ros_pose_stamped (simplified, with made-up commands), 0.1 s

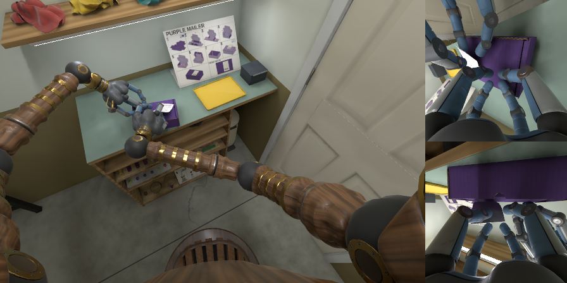R 733 185 976, 92 -9 -37, 33 69 64, 32, tips 0 -26 179, 36 -1 182, 0 25 179, -26 0 179. L 790 261 949, 6 -57 -82, -76 51 -41, 23, tips 0 20 178, 22 0 179, 0 -22 179, -20 0 178. Base. Head -7 57. Camera 105 -6 1645, 53 -7 -84, -13 -99 0
right_pose: {position: {x: 0.7334, y: 0.1847, z: 0.9759}, orientation: {x: 0.345, y: 0.754, z: 0.183, w: 0.529}}
right_gripper: {position: 0.0318}
right_thumb: {thumb_x: 0.0000, thumb_y: -0.0259, thumb_z: 0.1793}
right_index: {index_x: 0.0363, index_y: -0.0015, index_z: 0.1818}
right_middle: {middle_x: 0.0001, middle_y: 0.0255, middle_z: 0.1790}
right_ring: {ring_x: -0.0255, ring_y: -0.0001, ring_z: 0.1788}
left_pose: {position: {x: 0.7896, y: 0.2607, z: 0.9487}, orientation: {x: 0.407, y: -0.862, z: 0.284, w: 0.101}}
left_gripper: {position: 0.0225}
left_thumb: {thumb_x: 0.0000, thumb_y: 0.0201, thumb_z: 0.1777}
left_index: {index_x: 0.0216, index_y: 0.0000, index_z: 0.1786}
left_middle: {middle_x: 0.0003, middle_y: -0.0221, middle_z: 0.1786}
left_ring: {ring_x: -0.0202, ring_y: -0.0002, ring_z: 0.1783}
base: {forward: 0.0000, left: 0.0000, turn_left: 0.000}
head: {pan: -0.128, tilt: 0.998}

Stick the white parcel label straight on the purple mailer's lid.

right_pose: {position: {x: 0.7337, y: 0.1891, z: 0.9769}, orientation: {x: 0.316, y: 0.766, z: 0.212, w: 0.518}}
right_gripper: {position: 0.0321}
right_index: {index_x: 0.0267, index_y: 0.0003, index_z: 0.1789}
right_middle: {middle_x: 0.0001, middle_y: 0.0256, middle_z: 0.1789}
right_ring: {ring_x: -0.0257, ring_y: -0.0001, ring_z: 0.1787}
left_pose: {position: {x: 0.7891, y: 0.2602, z: 0.9415}, orientation: {x: 0.407, y: -0.862, z: 0.284, w: 0.102}}
left_gripper: {position: 0.0351}
left_thumb: {thumb_x: 0.0000, thumb_y: 0.0329, thumb_z: 0.1836}
left_index: {index_x: 0.0218, index_y: -0.0001, index_z: 0.1787}
left_middle: {middle_x: 0.0003, middle_y: -0.0222, middle_z: 0.1786}
left_ring: {ring_x: -0.0272, ring_y: 0.0037, ring_z: 0.1813}
base: {forward: -0.0001, left: -0.0001, turn_left: 0.000}
